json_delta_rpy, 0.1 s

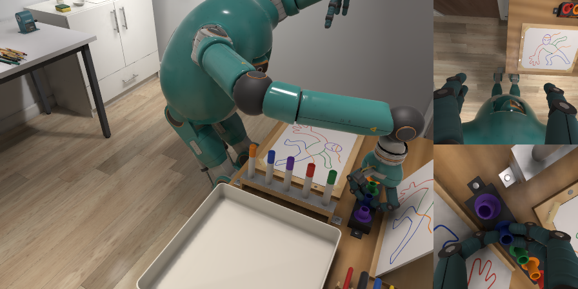R 616 -385 831, -4 5 -100, -87 49 6, 12, tips 0 -16 129, 12 13 131, -12 13 131. L 371 23 1128, 0 0 -100, 0 -100 0, 126, tips 0 75 145, 12 -74 147, -12 -74 147. Base. Camera 594 -1041 1424, -42 68 -60, 86 51 -1

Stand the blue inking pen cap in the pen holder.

{"right": {"grip": 0.15, "thumb": {"thumb_x": 0.0, "thumb_y": -2.0, "thumb_z": 0.1}, "index": {"index_x": 0.0, "index_y": 1.9, "index_z": 0.1}, "middle": {"middle_x": 0.0, "middle_y": 2.0, "middle_z": 0.1}}}
